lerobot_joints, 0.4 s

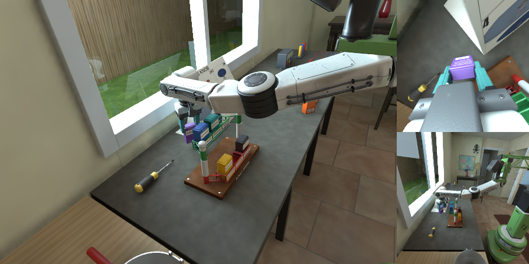R joints -44 74 82 49 -76 -78 20, 967 157 111, 13 -5 -99, -40 -92 0, 53. Torso joints 460. Base. Camera 342 707 622, 61 -58 -54, -73 -67 -10
{"j1.pos": -43.9, "j2.pos": 74.5, "j3.pos": 82.0, "j4.pos": 48.6, "j5.pos": -75.7, "j6.pos": -78.2, "j7.pos": 19.8, "grip.pos": 57, "t1.pos": 459.9, "forward.pos": 0.0, "left.pos": 0.0, "turn_left.pos": 0.0}

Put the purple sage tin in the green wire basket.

{"j1.pos": -50.3, "j2.pos": 81.0, "j3.pos": 80.3, "j4.pos": 66.0, "j5.pos": -77.7, "j6.pos": -87.1, "j7.pos": 1.2, "grip.pos": 46, "t1.pos": 459.9, "forward.pos": 0.0, "left.pos": 0.1, "turn_left.pos": 0.0}
